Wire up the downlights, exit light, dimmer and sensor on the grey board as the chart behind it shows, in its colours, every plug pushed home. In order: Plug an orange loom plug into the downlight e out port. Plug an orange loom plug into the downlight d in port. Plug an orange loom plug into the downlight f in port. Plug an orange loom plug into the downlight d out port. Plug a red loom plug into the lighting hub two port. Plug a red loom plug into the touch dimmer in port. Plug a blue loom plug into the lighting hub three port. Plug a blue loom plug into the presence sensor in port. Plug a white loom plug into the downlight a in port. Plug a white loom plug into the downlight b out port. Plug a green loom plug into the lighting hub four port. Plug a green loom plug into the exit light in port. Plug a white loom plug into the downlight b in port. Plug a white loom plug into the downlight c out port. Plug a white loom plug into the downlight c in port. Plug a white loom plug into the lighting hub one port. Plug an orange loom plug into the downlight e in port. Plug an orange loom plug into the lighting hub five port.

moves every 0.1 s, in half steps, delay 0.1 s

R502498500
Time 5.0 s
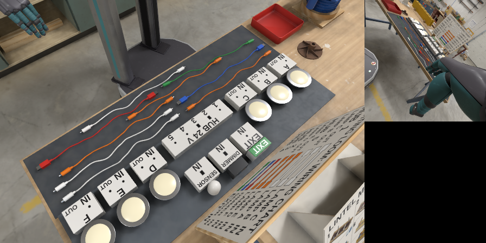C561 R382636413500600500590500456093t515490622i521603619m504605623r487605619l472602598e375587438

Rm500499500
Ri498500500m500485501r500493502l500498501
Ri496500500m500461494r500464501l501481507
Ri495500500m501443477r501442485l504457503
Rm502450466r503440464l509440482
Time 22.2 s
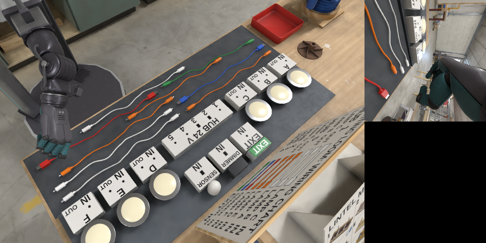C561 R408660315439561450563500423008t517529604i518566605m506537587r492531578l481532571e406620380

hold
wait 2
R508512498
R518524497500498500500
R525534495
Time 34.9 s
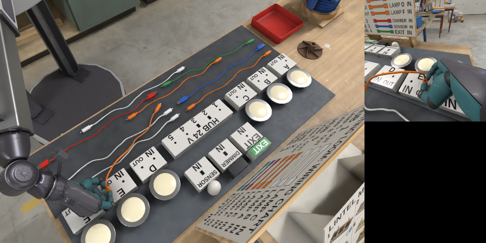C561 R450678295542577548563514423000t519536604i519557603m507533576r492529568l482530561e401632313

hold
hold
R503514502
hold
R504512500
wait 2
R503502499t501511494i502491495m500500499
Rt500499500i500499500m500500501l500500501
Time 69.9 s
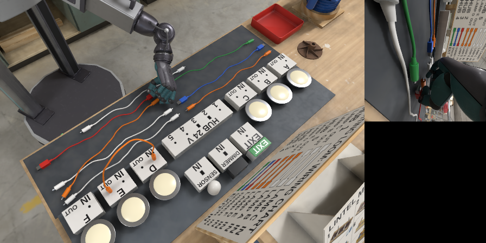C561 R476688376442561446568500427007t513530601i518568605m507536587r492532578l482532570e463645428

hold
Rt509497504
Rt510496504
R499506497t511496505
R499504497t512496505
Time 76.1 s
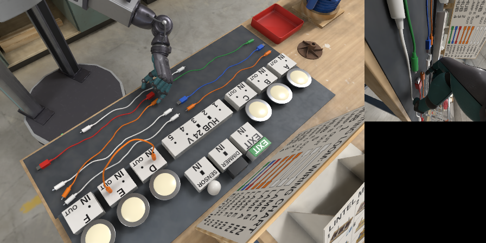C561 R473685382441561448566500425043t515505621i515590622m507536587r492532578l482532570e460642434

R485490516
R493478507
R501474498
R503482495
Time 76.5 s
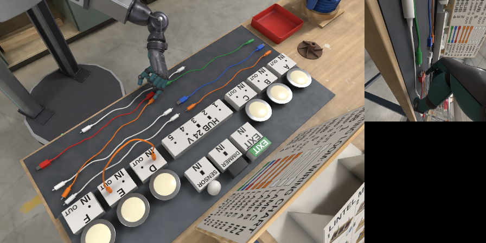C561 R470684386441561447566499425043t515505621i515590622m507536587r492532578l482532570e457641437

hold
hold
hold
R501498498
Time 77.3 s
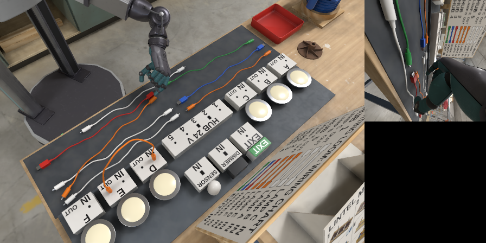C561 R472678385440561448566500424037t515509616i515585617m507536587r492532578l482532570e459636435

R524460482500504500500t501510493i501490494
R518472487t501510496i501490498
R510486492t501508498i501494499
R503494495t501504499i501494499
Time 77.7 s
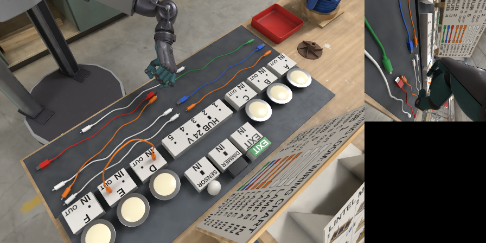C561 R477670381439562450563501423017t517522605i517573606m507536587r492532578l482532570e465629432

Rt500503500
hold
Rt500502500
Rt500501499i500496499m500500499r500499499
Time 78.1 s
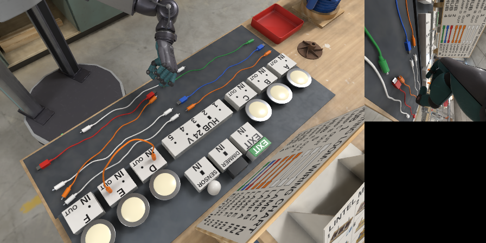C561 R477669381439561450563501423009t517528604i518567605m507536587r492532578l482532570e465628432

R498504499t500499500i500499500m499500500
R497518498500496500500t500500499i500499500
R494532494500488500500t501500501i500502501
R491548492501482498500
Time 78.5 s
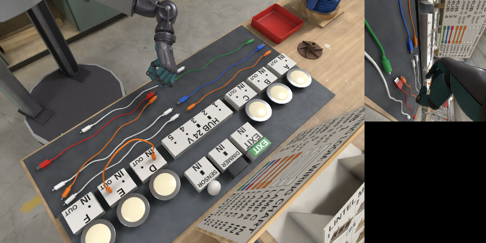C561 R477671381440561449565500424008t517528603i518566605m506536586r492531578l482532570e464630432

R489558491501478498500i500501500
R488560492500478500500
R490554494500482500500
R493542493501488498500t499500499
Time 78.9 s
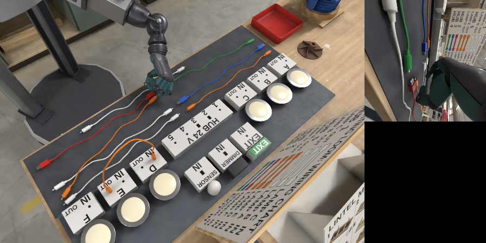C561 R475683379448561440576500435008t518528605i518567605m506536587r492531578l482532570e457639432

R495532492
R498522496t501500500
R499518494
hold
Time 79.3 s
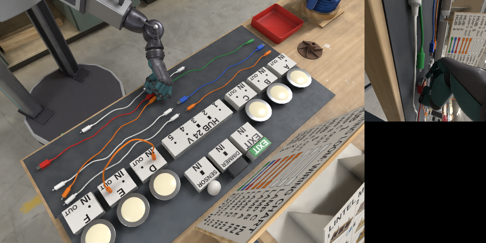C561 R474688379451562438578500438006t512530601i518567605m506536587r492531578l482532570e454644431

Rt507498503
Rt508497504
Rt510496505
Rt511496505
R499508494t512496505
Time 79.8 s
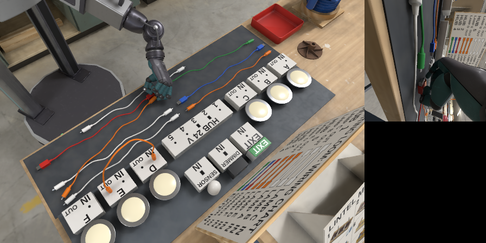C561 R474688378451562439578501438006t511531600i518567605m506536587r492531578l482532570e454644431

R499504494t513496505
Rt514495505
Rt515495505
Rt515495505
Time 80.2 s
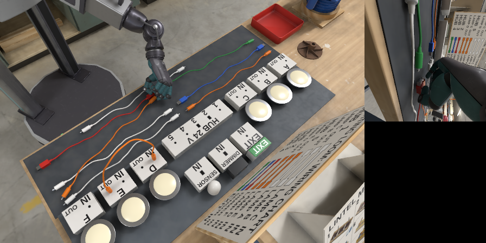C561 R474687378451562439578501438007t514530602i518567605m506536587r492531578l482532570e454643430

Rt515495505
R498512499t515495505
R498508499t515494506
R498504499t516494506
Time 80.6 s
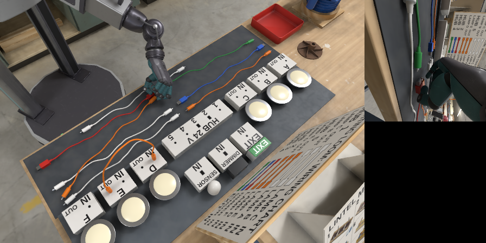C561 R474687378451562439579501438007t516530603i518567605m506536587r492531578l482532570e454643430

R498504499
R498508499
hold
Rt512493504
hold
R500508500t511493503
R500504500
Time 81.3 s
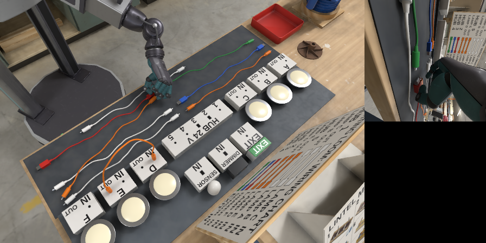C561 R474686378451562439579501438007t519530605i518567605m506536587r492531578l482532570e454642430

Rt510493503
Rt508493503
hold
R498506499t506495502
R498504499t505495502
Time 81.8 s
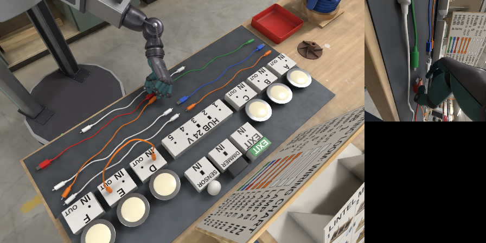C561 R474685378451562439578501438009t521527605i518567605m506536587r492531578l482532570e453641430

R500494500t504496502
R503478502t503496502
R507458507t502498501
R513446513t495504498
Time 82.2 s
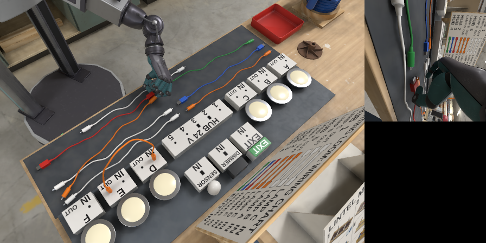C561 R474682379451562439578500438013t525523607i518567605m506536587r492531578l482532570e453640431

R514448516t493505497
R513454513
R509464508
R506478506
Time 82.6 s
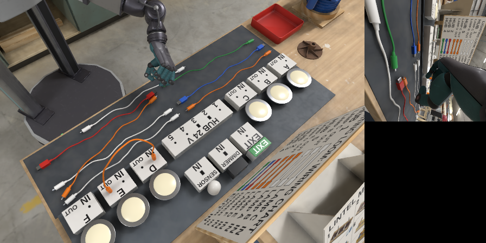C561 R477671382451562439578500438009t518528604i518567605m506536587r492531578l482532570e455630434

R503490502
hold
hold
R490488508500506500500t499496500i499505500
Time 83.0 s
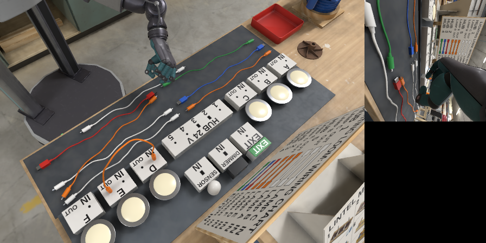C561 R477669383451562439578500438009t518528604i518567605m506536587r492531578l482532570e456628435

R479476518499512502500t499493501i499508500
R476474518499514502500t498491502i498510500
R481480514500512500500t498489504i498510504
R490488508500508500500t498489507i498509508
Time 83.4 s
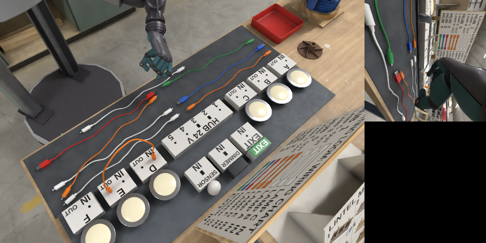C561 R473665386446561442573500432021t516520606i517576605m506536587r492531578l482532570e455625437

Rt499488512i499511513
Rt500492511i500506512
hold
Ri500502503
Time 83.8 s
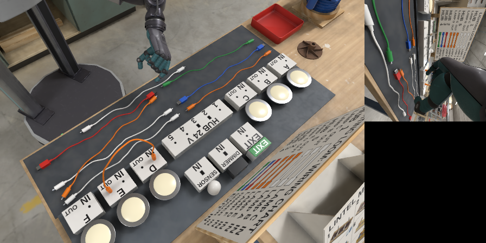C561 R472664387445561443572500430039t515507617i515588619m506536587r492531578l482532570e455623438

Rt500499502
R499504497i500502500
R498516496
R497528493
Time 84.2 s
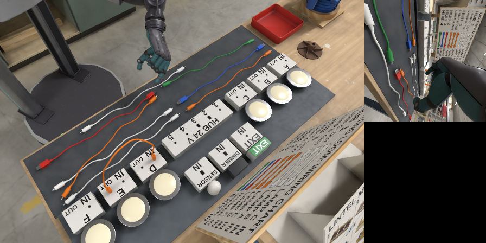C561 R472664387445561443572500430042t515506621i515590621m506536587r492531578l482532570e455624438

R497536491t500499500
R498540489
R498540489
R497540491
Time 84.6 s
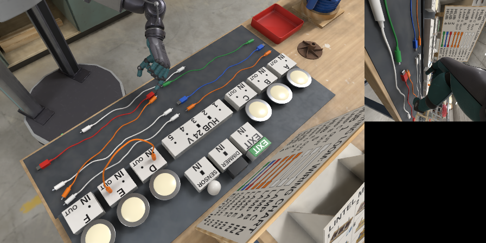C561 R472672385445561443572500430043t515505621i515590621m506536587r492531578l482532570e455630437

R497540491
R498540489
R497540491
R496538495
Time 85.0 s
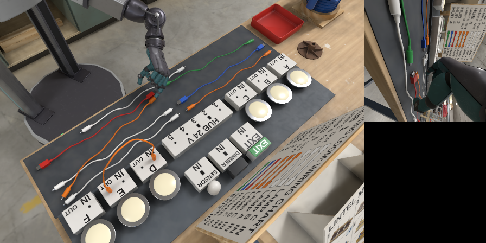C561 R471681384445561443572500430043t515505621i515590621m506536587r492531578l482532570e455637435

R491532506
R486520517
R482504521
R484490518
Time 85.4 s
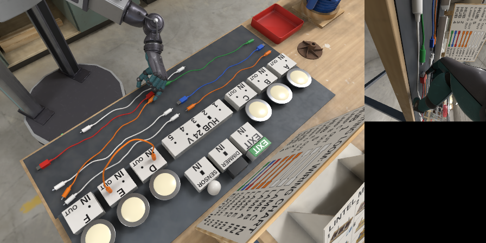C561 R468686386445561443572500430043t515505621i515590621m506536587r492531578l482532570e453643437

R492480509
R501474498
R503482495
hold
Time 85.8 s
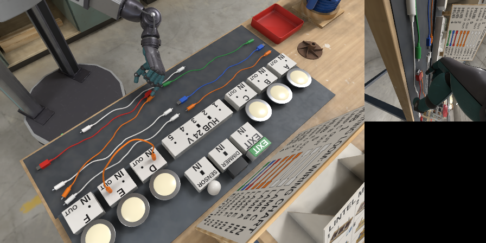C561 R467682388445561443572500430043t515505621i515590621m506536587r492531578l482532570e451639439

hold
hold
R503486499
R506470502500502500500
R508454505500504500500
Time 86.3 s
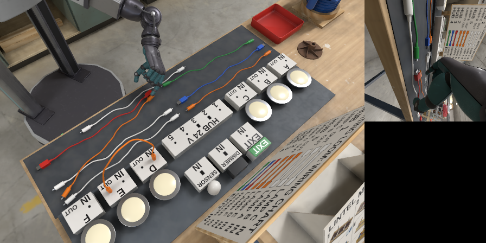C561 R467681388445561443572500430043t515505621i515590621m506536587r492531578l482532570e451637439

R512446508502504501500
R513444506502504501500
R509450504
R508464503499502502500
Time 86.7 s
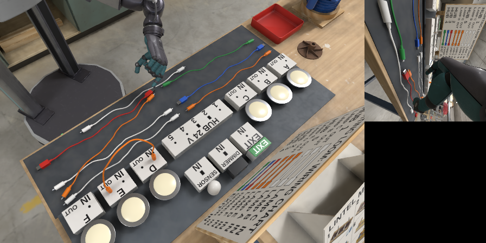C561 R469670389443562445570501428043t515505621i515590621m506536587r492531578l482532570e454628440

R504476500499502502500
R503488499
R501496498
hold
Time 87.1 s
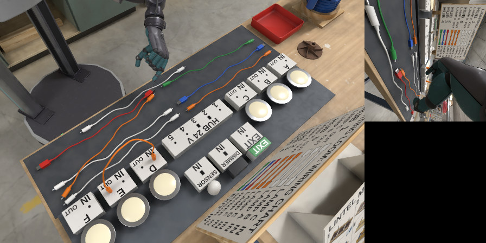C561 R470664390442561446569501427043t515505621i515590621m506536587r492531578l482532570e455623440

R501500498
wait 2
R497516493
R496534488501498498500
R497542486501496498500
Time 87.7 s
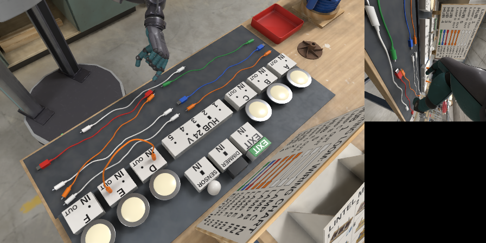C561 R470664390442561446569501427043t515505621i515590621m506536587r492531578l482532570e455624440

R496544488500496500500
R496544488500496500500
R494544487501496498500
R494544487501496498500
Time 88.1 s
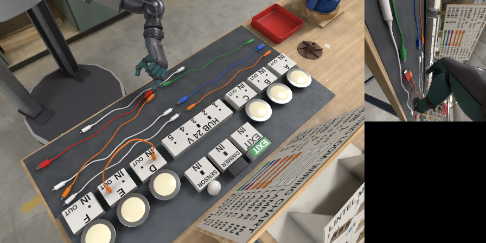C561 R469674387444561444571500429043t515505621i515590621m506536587r492531578l482532570e453632438

R495544490
R493542496500498500500
R490538505
R484522518
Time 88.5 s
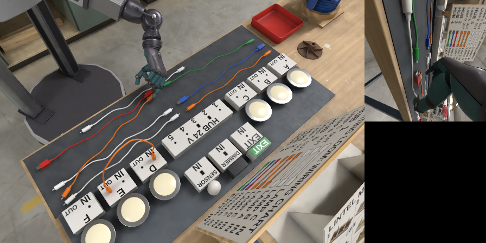C561 R468684386445561443572500431043t515505621i515590621m506536587r492531578l482532570e452640437

R476508530
R471502534
R471500534
R474496529
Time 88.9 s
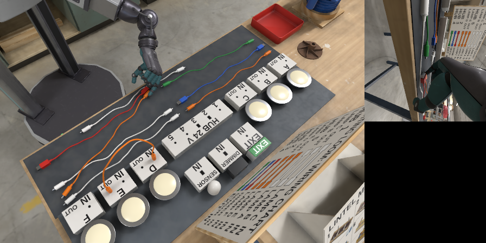C561 R463686391446561443573500431043t515505621i515590621m506536587r492531578l482532570e447642442

R479490525
R490480512
R498472499
R503480495
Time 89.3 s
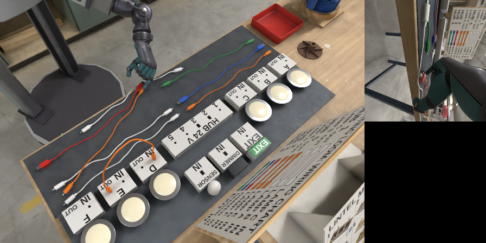C561 R459684397446562443572500431043t515505621i515590621m506536587r492531578l482532570e442640446

hold
hold
hold
R499500497
R499488497
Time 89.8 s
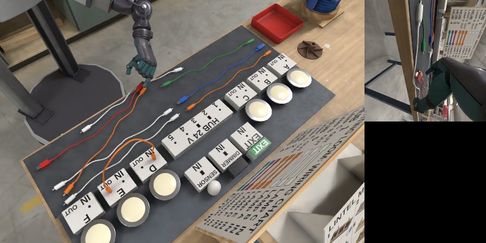C561 R459681396446562443572500431043t515505621i515590621m506536587r492531578l482532570e443637446

R499466494
R491448480
R480440457
R472448429
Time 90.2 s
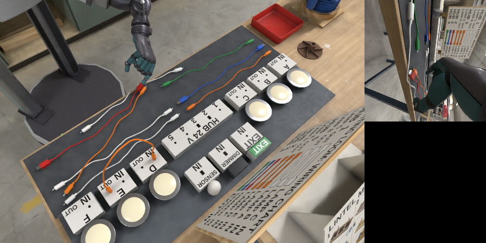C561 R458675395446562443572500431043t515505621i515590621m506536587r492531578l482532570e441632445

R472468406
R474486396
R470492395498500499500
R460494396498502499500
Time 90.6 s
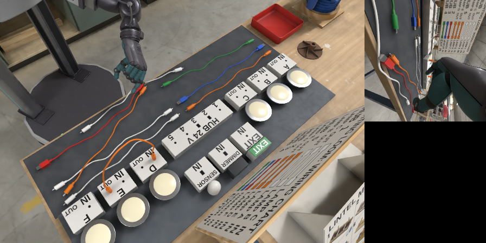C561 R452667377445562444572501431043t515505621i515590621m506536587r492531578l482532570e436625431

R452496400
R444496402497502501500
R436496407497504501500
R433498412500506500500
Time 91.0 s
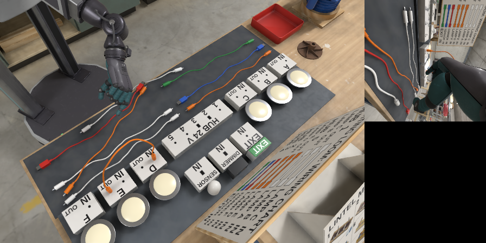C561 R442666356445562444571500430043t515505621i515590621m506536587r492531578l482532570e428624414

R431498415500506500500
R431496415
R433496412498504499500
R441498407498506499500
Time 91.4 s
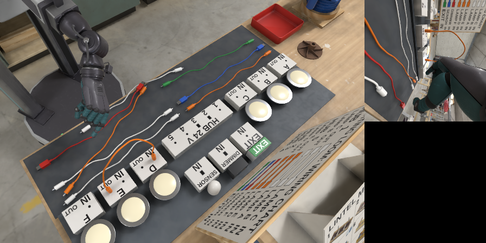C561 R427665337442562447568500427043t515505621i515590621m506536587r492531578l482532570e418623399

R446498403499506502500
R452498412499504502500
R457498423499504502500
R462498440
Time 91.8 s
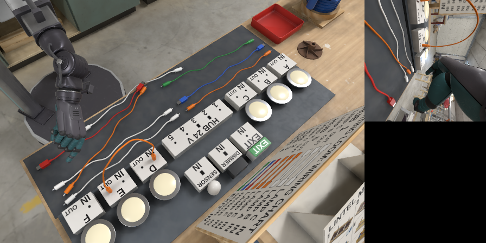C561 R414664318440562449565500424043t515505621i515590621m506536587r492531578l482532570e410623382

R469498459498502499500
R480498475498502499500
R492500490
R499500497
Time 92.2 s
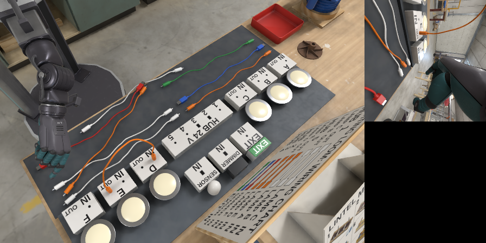C561 R407664309439562450564500423043t515505621i515590621m506536587r492531578l482532570e405623374

hold
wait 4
R502502501
hold
hold
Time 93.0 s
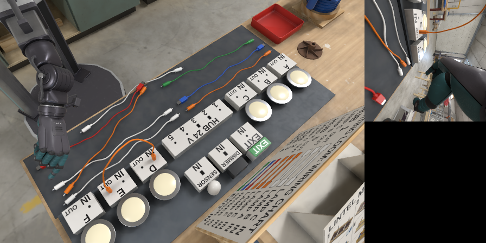C561 R407664309439562450563500423043t515505621i515590621m506536587r492531578l482532570e405623374

hold
R502516497504500505500
R502532494509500508500
R501538491511500509500
R501540491511500509500
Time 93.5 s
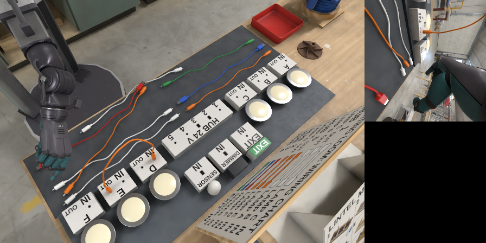C561 R407667308437561452563504423043t515505621i515590621m506536587r492531578l482532570e406625372

R501542491512500510500
R501540491512500510500
R501540491511500509500
R500540493510500506500
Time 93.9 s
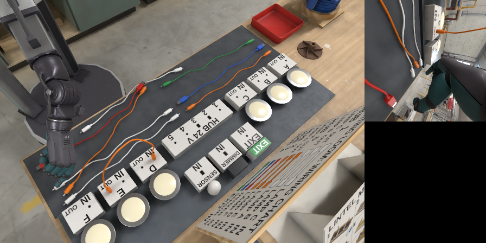C561 R407676307433561457563515424043t515505621i515590621m506536587r492531578l482532570e409631367

R497540501507500504500
R492534509
R484518521
R477506528
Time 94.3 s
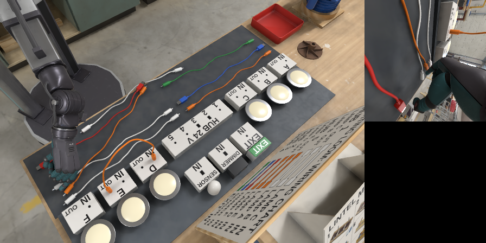C561 R406684307431560460562521425043t515505621i515590621m506536587r492531578l482532570e409636365

R478496526
R484488521
R494478510
R503472499
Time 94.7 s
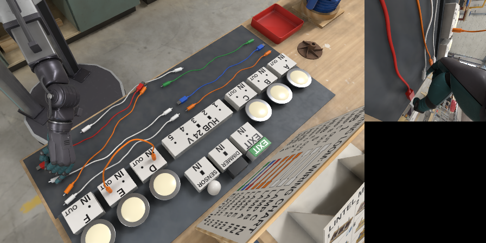C561 R401684312431560460562521425043t515505621i515590621m506536587r492531578l482532570e405636371

R505482496
hold
hold
hold
